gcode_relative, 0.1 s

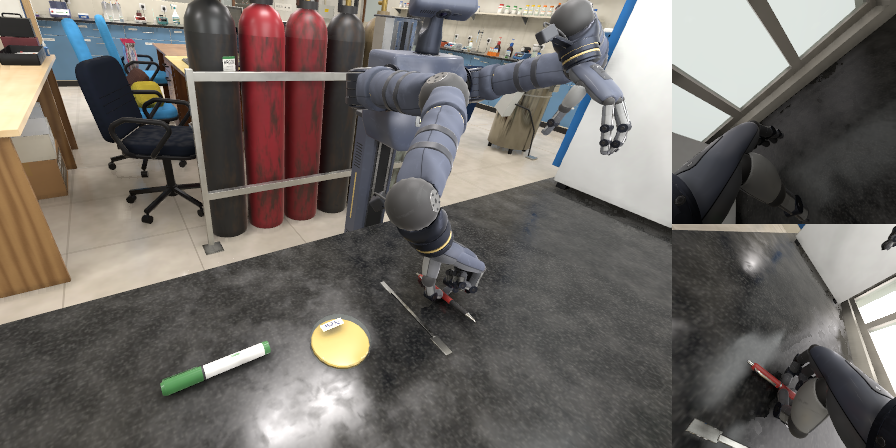R 613 -405 3, 21 -2 -98, 6 100 -1, 0, tips 17 35 106, 19 55 108, 6 45 63, -10 43 56, -22 42 51. L 561 -61 243, 0 0 -100, -100 0 0, 96, tips 15 12 123, 21 -106 124, 4 -106 125, -13 -107 122, -28 -104 102. Camera 866 -823 409, -70 48 -53, 52 85 9

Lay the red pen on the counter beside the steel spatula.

T1 G91 G1 X0.2 Y0.0 Z-0.7 A0.0 B0.0 C0.0 S0.0
T1 M100 (little) 0.6 -0.9 1.4
